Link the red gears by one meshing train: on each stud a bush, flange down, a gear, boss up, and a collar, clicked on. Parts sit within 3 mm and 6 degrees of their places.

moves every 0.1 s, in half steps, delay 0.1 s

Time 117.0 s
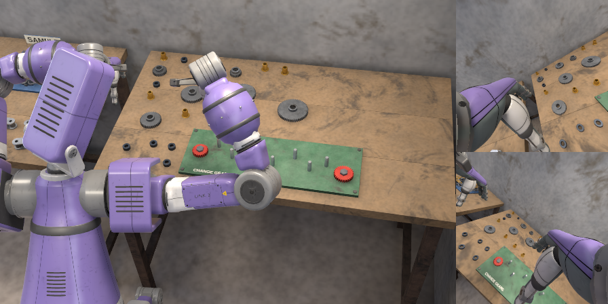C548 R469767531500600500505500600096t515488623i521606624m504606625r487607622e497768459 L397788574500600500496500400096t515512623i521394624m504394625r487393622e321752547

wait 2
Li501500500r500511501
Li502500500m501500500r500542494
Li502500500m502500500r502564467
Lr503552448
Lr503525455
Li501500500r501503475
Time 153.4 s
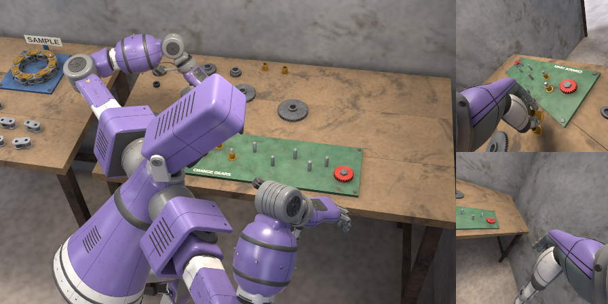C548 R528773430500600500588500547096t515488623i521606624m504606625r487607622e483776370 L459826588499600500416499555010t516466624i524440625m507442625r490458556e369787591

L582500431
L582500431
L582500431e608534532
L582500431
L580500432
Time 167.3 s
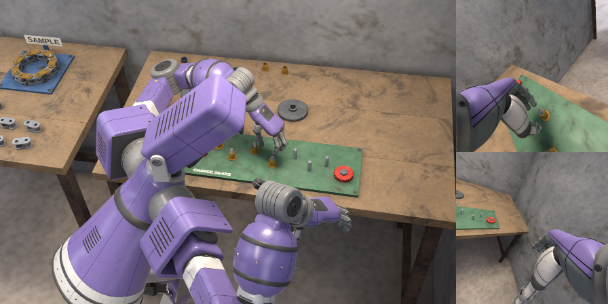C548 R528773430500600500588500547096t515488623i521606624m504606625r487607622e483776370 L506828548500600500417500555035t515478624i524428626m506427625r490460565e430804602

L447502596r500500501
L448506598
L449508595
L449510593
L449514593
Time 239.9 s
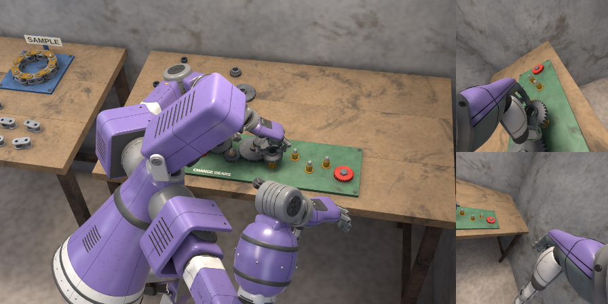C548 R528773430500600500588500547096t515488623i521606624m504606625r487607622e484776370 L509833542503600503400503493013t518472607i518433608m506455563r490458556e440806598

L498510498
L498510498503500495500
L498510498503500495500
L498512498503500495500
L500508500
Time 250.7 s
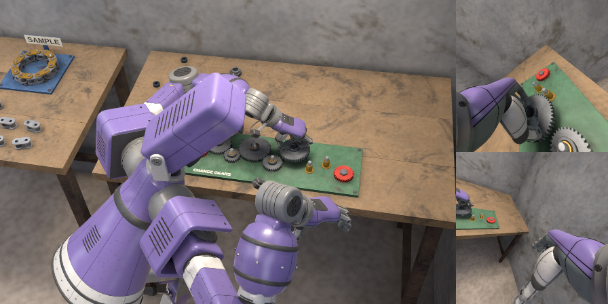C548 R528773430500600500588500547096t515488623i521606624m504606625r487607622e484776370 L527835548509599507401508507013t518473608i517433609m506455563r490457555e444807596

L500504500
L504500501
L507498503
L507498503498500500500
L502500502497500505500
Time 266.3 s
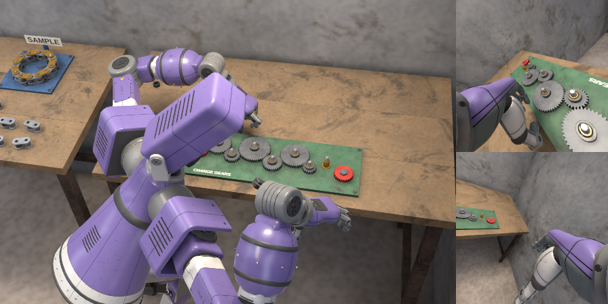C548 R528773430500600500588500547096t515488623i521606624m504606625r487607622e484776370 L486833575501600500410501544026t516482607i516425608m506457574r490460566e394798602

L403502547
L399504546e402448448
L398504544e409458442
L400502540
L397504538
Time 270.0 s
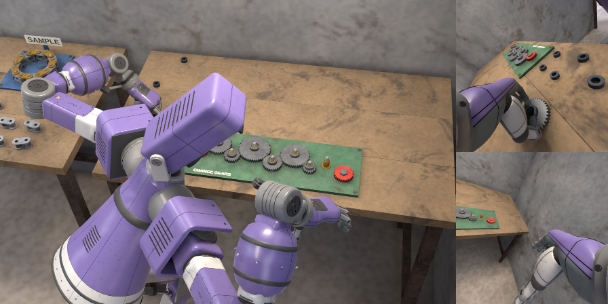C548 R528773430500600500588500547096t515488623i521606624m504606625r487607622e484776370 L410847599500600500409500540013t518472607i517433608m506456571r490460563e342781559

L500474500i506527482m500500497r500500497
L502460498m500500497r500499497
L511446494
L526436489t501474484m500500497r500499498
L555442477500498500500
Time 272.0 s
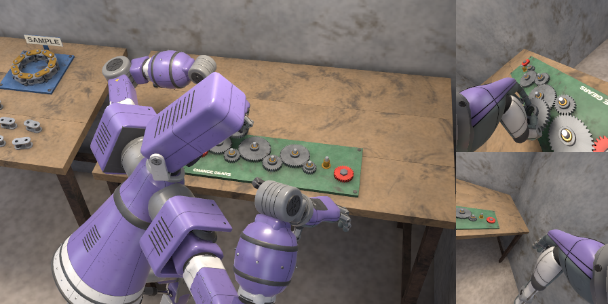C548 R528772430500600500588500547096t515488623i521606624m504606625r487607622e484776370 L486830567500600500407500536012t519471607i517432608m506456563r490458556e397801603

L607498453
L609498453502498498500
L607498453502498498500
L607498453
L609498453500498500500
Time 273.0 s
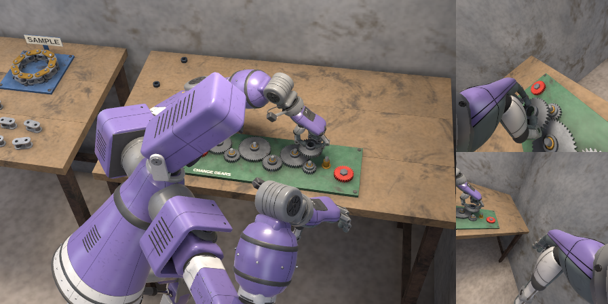C548 R528773430500600500588500547096t515488623i521606624m504606625r487607622e484776370 L541830544499600500405499533012t518471607i517432608m506455563r490457556e459810587

L542506484500498498500
L519508494
hold
hold
hold
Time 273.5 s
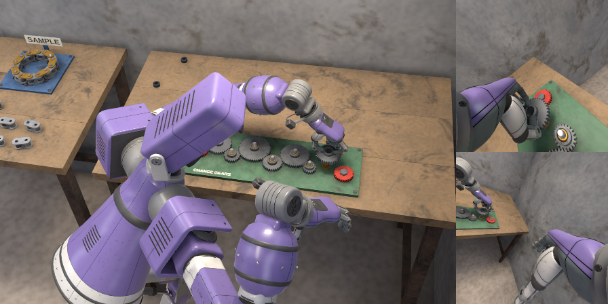C548 R528773430500600500588500547096t515488623i521606624m504606625r487607622e484776370 L551832539500600500405500531012t518471607i517432608m506455563r490457556e466809580

hold
hold
L498500500500500498500
L494504501501500494500
L492508502502500489500
L492508502502500489500
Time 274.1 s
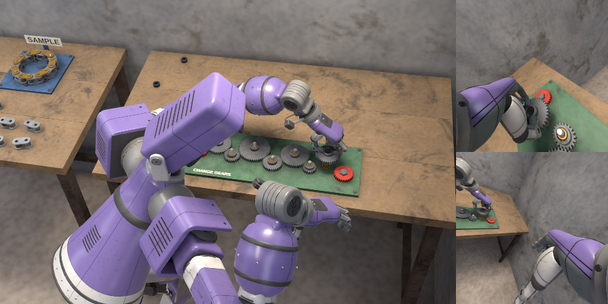C548 R528773430500600500588500547096t515488623i521606624m504606625r487607622e484776370 L550832540501600500405501531012t518471607i517432608m506455563r490457556e465810581

L494508501501500494500
L496510499501502494500
L496510499
L496510501501500496500
L498508498501500494500
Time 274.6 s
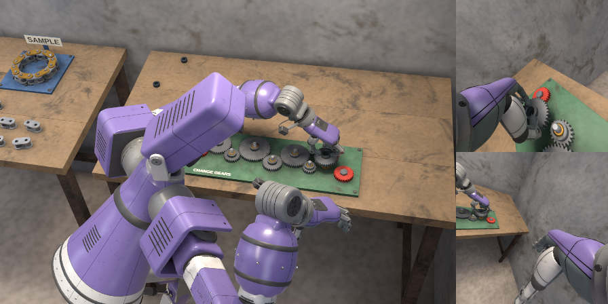C548 R528773430500600500588500547096t515488623i521606624m504606625r487607622e484776370 L549835540508600502406507532012t518471607i517432608m506455563r490457556e462813583

L498510498501500494500
L502506500
L504502501
L507500503
L507500503
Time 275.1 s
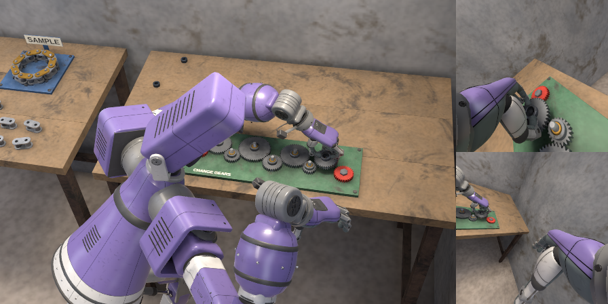C548 R528773430500600500588500547096t515488623i521606624m504606625r487607622e484776370 L550837540512599502406510532012t518471607i517432608m506455563r490457556e460815584

L504502501499500504500
L500504500498500509500
L500506498498500511500
L500508500500500508500
L500510500499500506500
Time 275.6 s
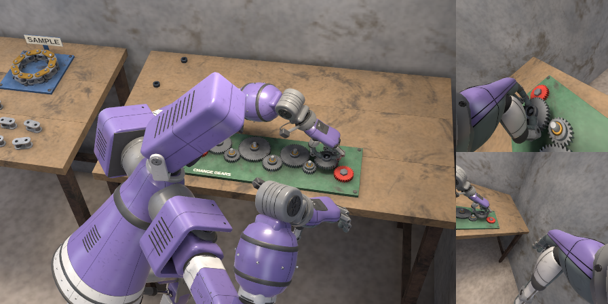C548 R528773430500600500588500547096t515488623i521606624m504606625r487607622e484776370 L550838540507600501406506532012t517471607i517432608m506455563r490457556e462814583

L500510500499500506500
L500510500
L500510500499500504500
L500510500499500504500
L500508500499500504500
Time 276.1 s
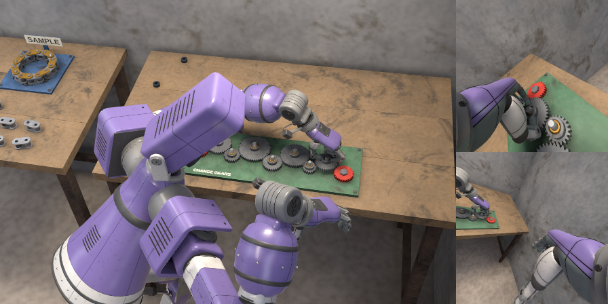C548 R528773430500600500588500547096t515488623i521606624m504606625r487607622e484776370 L550841540502600500405502532012t517471607i517432608m506455563r490457556e463815581

L500504500
hold
hold
L500502500t500481490i504522488
Lt500494498i501507498
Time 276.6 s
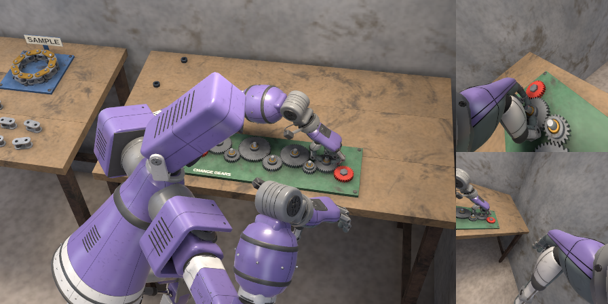C548 R528773430500600500588500547096t515488623i521606624m504606625r487607622e484776370 L550843540500600500405500532013t517471607i517432608m506455563r490457556e463815581

Lt500501500i499500500
Li499498500
Lt500502500i499497500
Lt500503500i500497500
L500492500t499507500i499494499m500501502r500501502
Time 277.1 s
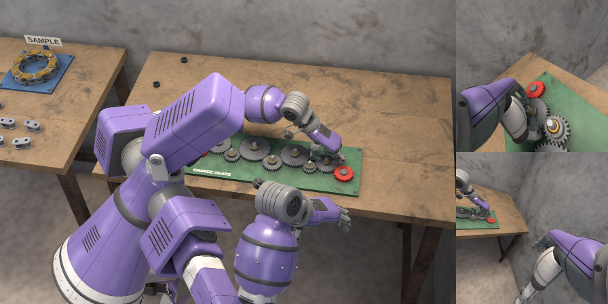C548 R528773430500600500588500547096t515488623i521606624m504606625r487607622e484776370 L550843540500600500405500532016t517473607i517430609m506455563r490457556e463815581

L500482500t499508501m500501506r500501505
L500468500t499506499m500502507r500501505
L500456500t500503499m500501507r500501505
L500440500m500500505r500501505
L500434500m500499504r500501504e513458502
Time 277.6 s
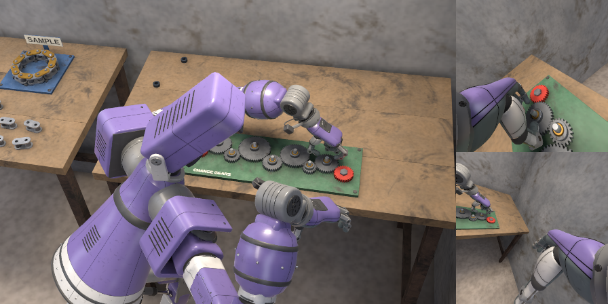C548 R528773430500600500588500547096t515488623i521606624m504606625r487607622e484776370 L550836540500600500405500532026t516481607i516424608m506457571r490458562e464813581

L500442500r500501503
L500456500
L500476500
hold
hold
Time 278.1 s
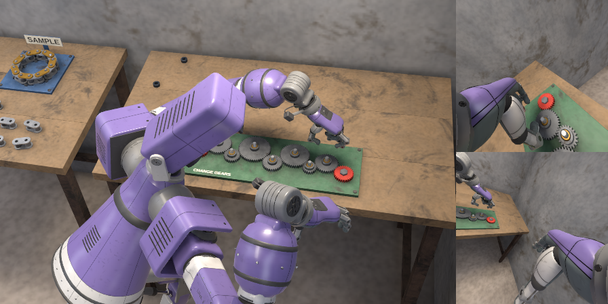C548 R528773430500600500588500547096t515488623i521606624m504606625r487607622e484776370 L550824540500600500405500532026t516482607i516424608m506456574r490460566e467805581

hold
Lt500501501i500499502m500500501
Lt501505508i500493510m499499512
Lt501514515i502482516m498487534
Lt501524515i504475513m499456547
Lt498525508i506480506m501442537
Lt500517502i506490501m502452517
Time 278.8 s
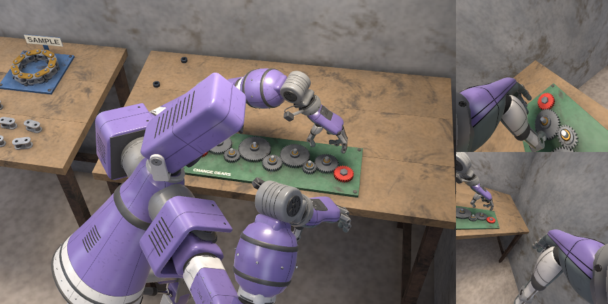C548 R528773430500600500588500547096t515488623i521606624m504606625r487607622e484776370 L550825540500600500405500532069t518500623i519401624m504432618r490460566e467805581

Lt498507500i504496500m502474503
Lt499502500m500491500
hold
hold
L489490516t500495501i500505501m500505499
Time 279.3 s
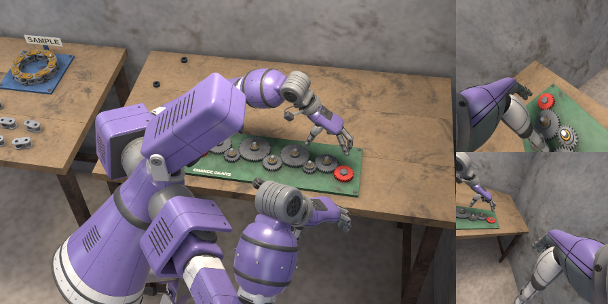C548 R528773430500600500588500547096t515488623i521606624m504606625r487607622e484776370 L550825540500600500405500532096t515512623i524394624m506394626r490460566e467805581

L472482536500498500500t500489501i500511501m500511499
L453484562t500489501i500512501m500511500
L440492579500498500500t500488500i500512500m500513500
L433498586t499488500i500512500m500513500
L428502589500498502500t499488500i500511500m500512500
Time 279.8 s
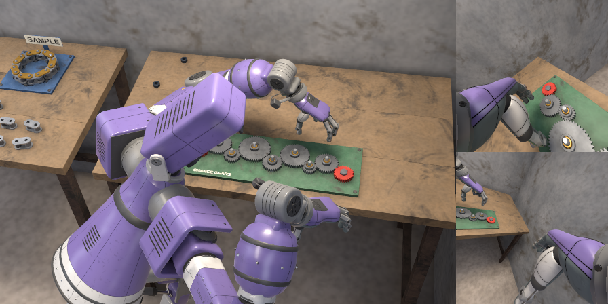C548 R528773430500600500588500547096t515488623i521606624m504606625r487607622e484776370 L540822553501600500405501531073t516497625i524409626m506409625r490460566e458805588

L427502585500496502500t500487500i500512500m500512500e415502547
L426502583t500495500i500502500m500502500e412500541
L424502582500498500500t502479497i499510499m500509498r500500498e409498536
L424504580500498500500t500499500i500504500m500503500r500500501e408498530
L421504578t500499500i500502500m500502500r500500501
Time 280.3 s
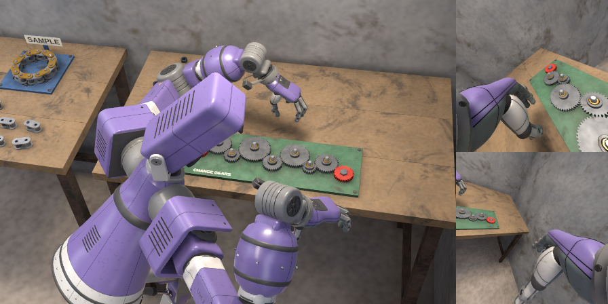C548 R528773430500600500588500547096t515488623i521606624m504606625r487607622e484776370 L520822575501600500404501529040t516478624i523423625m506423624r490460565e436807600

L419502579500498502500i501500500m500500501
L419502577500498502500
L418502573
L416502573500498500500
L416502569500496500500
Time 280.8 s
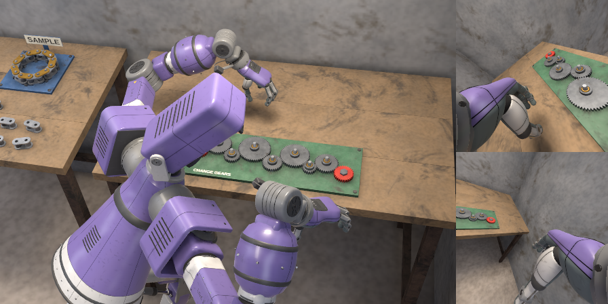C548 R528773430500600500588500547096t515488623i521606624m504606625r487607622e484776370 L499823594500600500404500527042t515482624i524425625m506424625r490460566e411805604

L412502572
L409504568500498502500
L412504564500498502500
L409502564500496502500
L406502563
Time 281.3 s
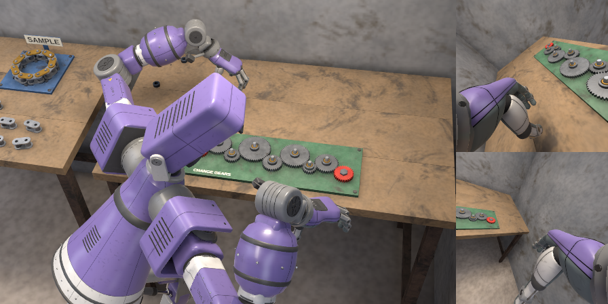C548 R528773430500600500588500547096t515488623i521606624m504606625r487607622e484776370 L476824611500600500403500525042t515482624i524425625m506424625r490460566e388796601

L408502561500498500500
L404502561500498500500e443456468
L403504559
L401504556500498500500
L402504553500496502500
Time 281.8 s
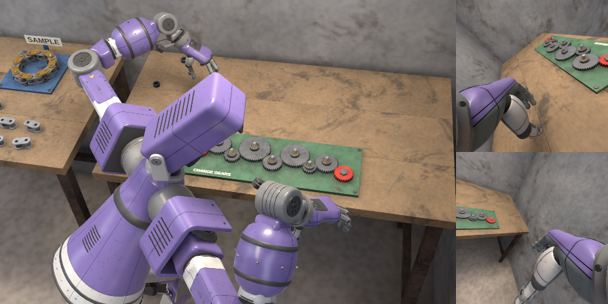C548 R528773430500600500588500547096t515488623i521606624m504606625r487607622e484776370 L452824626501600500403501523042t515482624i524425625m506424625r490460566e371784592

L402502551
L400502550500498502500
L401504546500498500500
L401510546
L404528543500498502500
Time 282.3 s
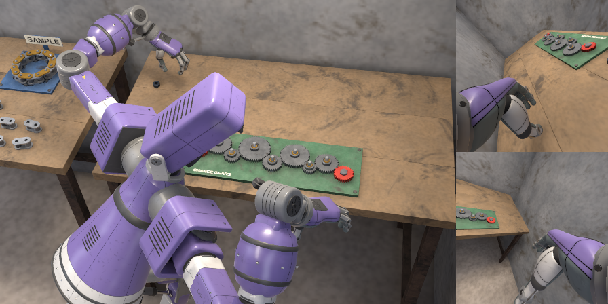C548 R528773430500600500588500547096t515488623i521606624m504606625r487607622e484776370 L426825639501600500402501520042t515482624i524425625m506424625r490460566e364779586

L415548537498498502500
L441560524
L470560512
L489544504
L496522501
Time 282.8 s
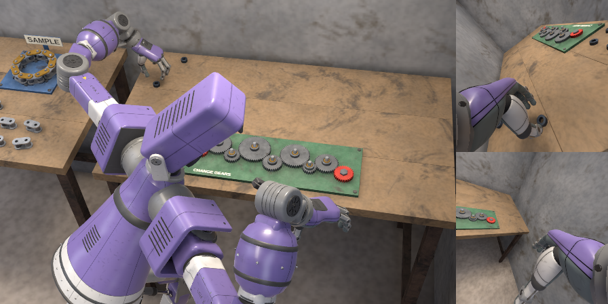C548 R528773430500600500588500547096t515488623i521606624m504606625r487607622e484776370 L410838645500600499402500519042t515482624i524425625m506424625r490460566e362781586

L500508500
hold
hold
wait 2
L500518498502498500500t500494500i500505500m500505500
L502534498t500489500i500511500m500511500
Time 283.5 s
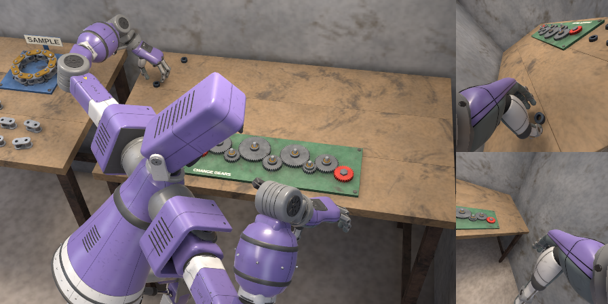C548 R528773430500600500588500547096t515488623i521606624m504606625r487607622e484776370 L410839645500600500402500519042t515482624i524425625m506424625r490460566e363782586

L502534498t500488500i500511500m500512500
L502520500t500489500i500512500m500512500
L500508500t500498500i499501500m500501500
Lt500493498i499502499m500502499r500500498
Lt501486495i499504498m500504497r500500497
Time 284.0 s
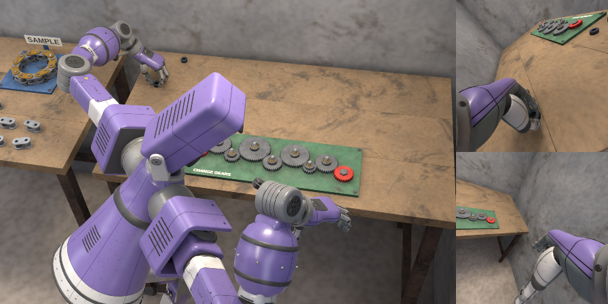C548 R528773430500600500588500547096t515488623i521606624m504606625r487607622e484776370 L411845645500600500402500519019t515471625i524437626m506437626r490460566e362782586

Lt501485495i499507498m500507497
L500496500t501485495i499508498m500509497r500500497
L500488500r500500497
L500474500t501486496
L500462498r500500497
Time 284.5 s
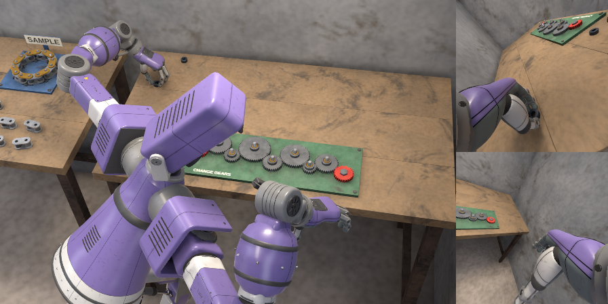C548 R528773430500600500588500547096t515488623i521606624m504606625r487607622e484776370 L410844645500600500402500519016t515468624i524437625m506436625r490459562e362782586

L507448493500504500500
L515442481498506500500
L532446455498512500500r500499497
L548456432500520500500
L561474415500524500500
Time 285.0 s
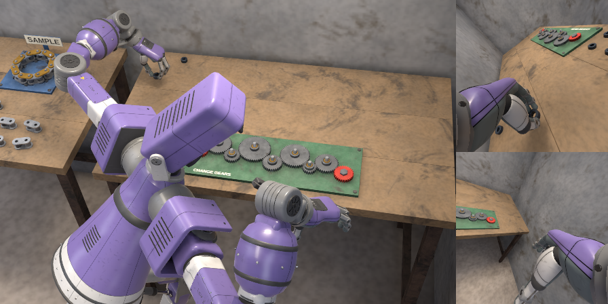C548 R528773430500600500588500547096t515488623i521606624m504606625r487607622e484776370 L413832641500600500403500523016t515469624i524438625m506437625r490459559e361779584

L562488411500524500500r500499499
L564498408500526498500
L564500408500526498500
L564500410498526498500
L564500410498524500500
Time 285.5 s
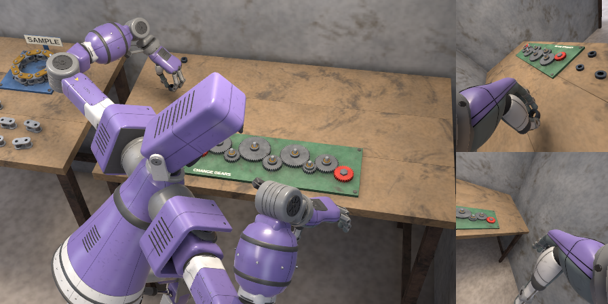C548 R528773430500600500588500547096t515488623i521606624m504606625r487607622e484776370 L430829618500600501410499544016t515469624i524438625m506437625r490458556e358776580

L566500408498526500500
L562500411498526498500
L563498413498524498500
L563498413500524498500
L562500411500524500500
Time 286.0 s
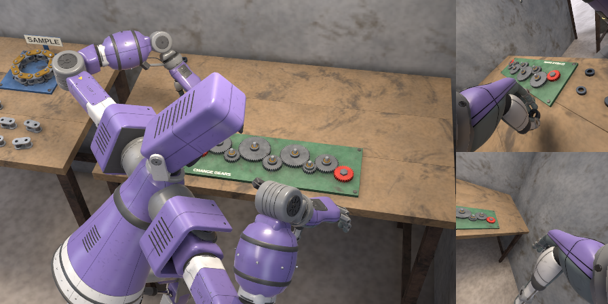C548 R528773430500600500588500547096t515488623i521606624m504606625r487607622e484776370 L446829595500600500422500563016t515469624i524438625m506437625r490458556e362778585

L562500411500526500500
L564500410498526498500
L561502413498524498500
L553504425500520498500
L540508443500516498500
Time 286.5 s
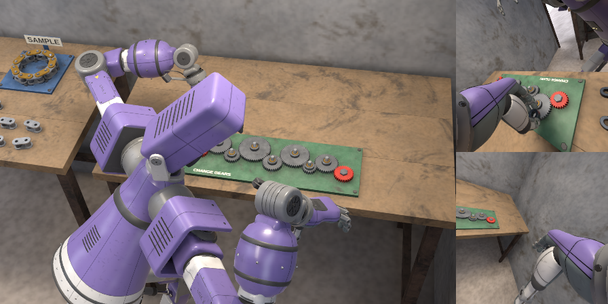C548 R528773430500600500588500547096t515488623i521606624m504606625r487607622e484776370 L462829572500600500438500578016t515469624i524438625m506437625r490458556e377789596

L524508467
L510508486500504500500
hold
L500502500
hold
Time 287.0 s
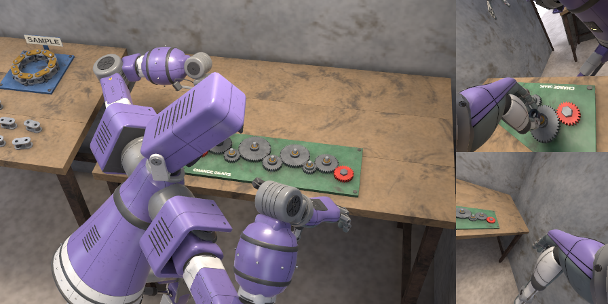C548 R528773430500600500588500547096t515488623i521606624m504606625r487607622e484776370 L468831564500600501444500583016t515469624i524438625m506437625r490458556e387796600

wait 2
L498502500
L498506500
L498510500
L498512500
L498512500
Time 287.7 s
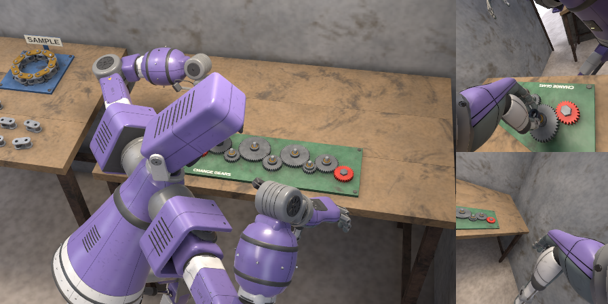C548 R528773430500600500588500547096t515488623i521606624m504606625r487607622e484776370 L468832565500600500444500583016t515469624i524438625m506437625r490458556e386796600

L498512500
L500512500
L500512500
L500510500
hold
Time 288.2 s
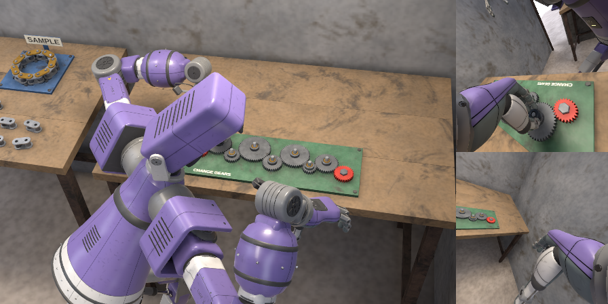C548 R528773430500600500588500547096t515488623i521606624m504606625r487607622e484776370 L468835565500600500444500583016t515469624i524438625m506437625r490458556e385795600

hold
Lt500488496i499505498m500507497r500499500
L500500500498502500500t500495499i500502500m500503499
L500498502495500497500t500501500i500499500m500499500r500501500
L501494504493498495500t500501500i500499500r500501500
